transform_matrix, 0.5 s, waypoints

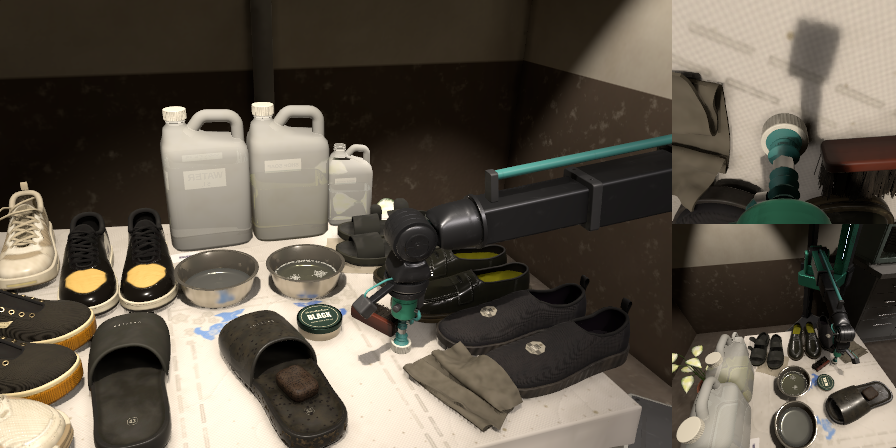R 647 485 13, 0 0 -100, 99 -12 0, 0. Camera 397 1209 573, 42 -81 -42, -89 -47 2
matrix: 0.120 0.993 0.003 0.647 0.993 -0.120 0.000 0.485 0.001 0.003 -1.000 0.013; gripper: 0.000

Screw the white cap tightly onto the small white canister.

matrix: -0.224 0.918 0.327 0.679 0.962 0.154 0.225 0.440 0.156 0.365 -0.918 0.172
